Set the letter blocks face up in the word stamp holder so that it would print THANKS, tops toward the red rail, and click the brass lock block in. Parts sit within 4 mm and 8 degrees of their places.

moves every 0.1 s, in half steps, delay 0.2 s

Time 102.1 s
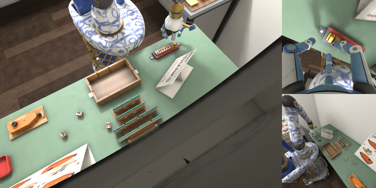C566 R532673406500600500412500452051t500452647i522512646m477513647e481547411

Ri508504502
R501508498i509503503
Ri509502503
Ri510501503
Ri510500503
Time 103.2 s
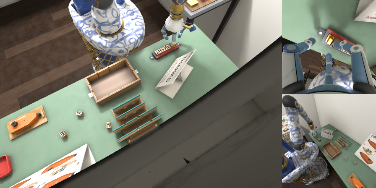C566 R532674404500600500412500452050t500452647i523509643m477513647e482547410

R509482489i496503502
R512482488i497502501
R508488490
R507494494
R503498497
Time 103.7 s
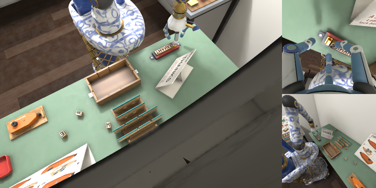C566 R535670402500600500412500452051t500452647i523513646m477513647e481546410

hold
hold
R501502492
R504504484
R507508479
R510512476
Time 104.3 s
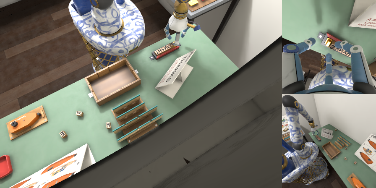C566 R535669401500600500412500452051t500452647i523513646m477513647e481547409

R508512480
R505510487
R502506494
R502506496
R502508496
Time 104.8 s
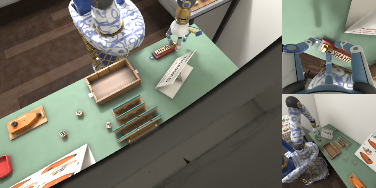C566 R537672396500600501412500452051t500452647i523513646m477513647e484549406

R503506497
R504508495m500501500
R502506494m500501500
R502504494
R502504494
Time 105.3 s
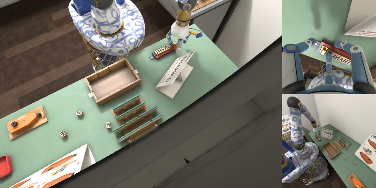C566 R538674395500600501412500452052t500452647i523513646m477513647e486550405

Rm500499500
R501504498
Rm502499501
hold
Rm503499501
Rm504500501
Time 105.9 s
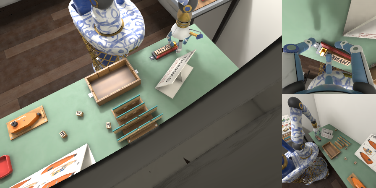C566 R538674394500600501412500452052t500452647i523513646m476513646e486550404

hold
R501498498
R501490498m502501500
R501474498499500497500m499501499
R498458499502500494500m498500499
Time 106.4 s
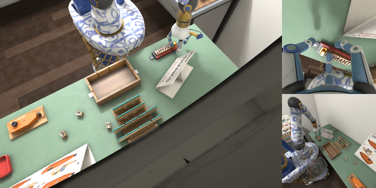C566 R538674394499600501412500452051t500452647i523513646m478513647e486550405

R496458498511500485500
R497464497519498471500m498500500
R495468491525500461500
R492468488527500457500
R492466484528500453500
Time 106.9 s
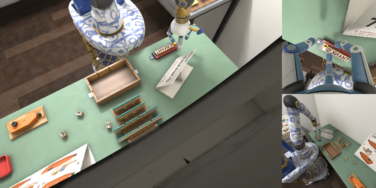C566 R538666394511599507413513452051t500451647i523513646m478513647e476546406

R492466482528500453500e436500460
R495470481526500459500
R496476483522500468500
R498484488516500476500
R499488491509500484500
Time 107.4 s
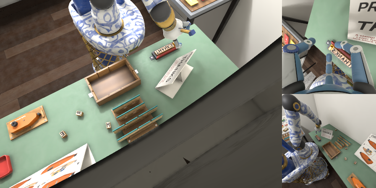C566 R538657391546584529426555461052t500451647i523513646m477513647e460544399

R500494496506500492500
R501496498
hold
hold
hold
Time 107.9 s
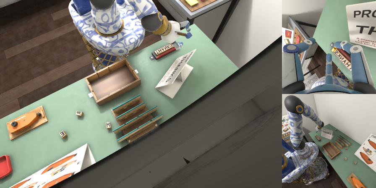C566 R538654389556575536434567466052t500451647i523513646m477513647e456546394

hold
hold
hold
hold
hold
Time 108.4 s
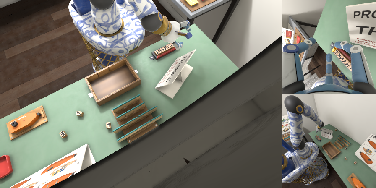C566 R538654389556574536434567466052t500451647i523513646m477513647e456546394

hold
hold
hold
hold
hold
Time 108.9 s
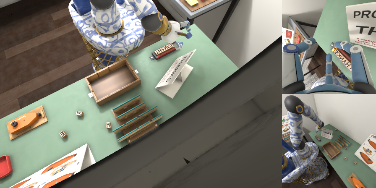C566 R538654389556574536434567466052t500451647i523513646m477513647e456546394

done
